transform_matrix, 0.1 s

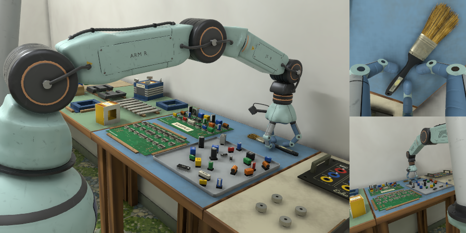R 671 15 2, 1 -4 -100, 99 14 0, 35, tips 0 -28 132, 22 13 131, -19 11 131. Base. Camera -108 -641 411, 48 82 -31, 87 -49 3
matrix: -0.140 0.990 0.006 0.671 0.989 0.140 -0.041 0.015 -0.042 0.000 -0.999 0.002; gripper: 0.035; thumb: 0.000 -0.028 0.132; index: 0.022 0.013 0.131; middle: -0.019 0.011 0.131
base: 0.000 0.000 0.000

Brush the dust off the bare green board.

matrix: -0.140 0.990 0.007 0.671 0.989 0.140 -0.042 0.015 -0.043 0.001 -0.999 0.025; gripper: 0.049; thumb: 0.000 -0.035 0.138; index: 0.030 0.018 0.138; middle: -0.029 0.017 0.138
